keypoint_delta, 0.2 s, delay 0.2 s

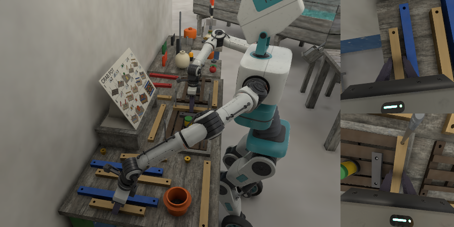R 126 859 1259, 0 100 0, 19 0 98, 31. L -221 882 594, -33 94 7, 19 0 98, 38. Base. Camera 900, 0 58 81, 100 1 0

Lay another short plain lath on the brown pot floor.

R500501500497500485503500515 L500500500496500479504500520 B500500500
